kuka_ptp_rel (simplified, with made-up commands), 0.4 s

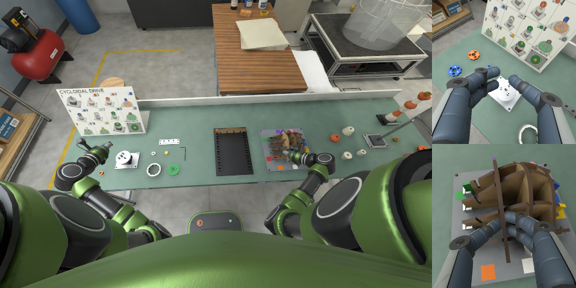R joints 49 -2 91 52 -93 29, 472 -451 84, 66 -11 -74, -8 -99 7, 0, tips 0 -10 144, 12 7 146, -12 7 145. L joints 51 -8 121 53 -81 61, 458 505 256, 63 44 -64, 57 -82 0, 13, tips 0 15 145, 12 -14 146, -12 -14 146. Torso joints 834. Base. Camera 96 -4 921, 46 -3 -88, -6 -100 0

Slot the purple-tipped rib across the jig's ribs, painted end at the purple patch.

R: PTP_REL {A1 0.14, A2 0.04, A3 -1.06, A4 -0.03, A5 0.52, A6 -0.89}
L: GRIP(12.8)
